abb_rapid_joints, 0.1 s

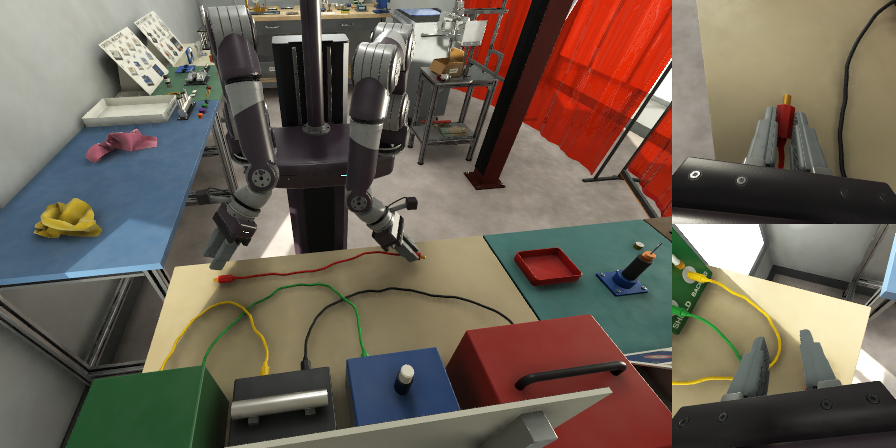R joints -11 -16 72 99 100 -41 143, 380 -274 998, 32 -60 -73, -88 -48 1, 36. L joints -26 8 71 91 106 -45 165, 352 212 913, 24 64 -73, 93 -36 -1, 19. Torso joints 760. Base. Camera 881 -59 1538, -73 9 -68, 13 99 0
T_ROB_R: MoveAbsJ [-11.1,-15.5,72.1,99.1,100.3,-41.2,142.9], vmax, fine, tool0;
T_ROB_R: g_MoveTo 35.7;
T_ROB_L: MoveAbsJ [-26.3,7.7,71.1,90.9,106.3,-44.7,164.5], vmax, fine, tool0;
T_ROB_L: g_MoveTo 18.8;
Set_torso [760.2];
Set_base [0.0,0.0,0.0];

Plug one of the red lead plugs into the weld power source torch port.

T_ROB_L: MoveAbsJ [-23.4,4.4,71.1,92.8,97.7,-43.7,160.1], vmax, fine, tool0;
T_ROB_L: g_MoveTo 0.0;
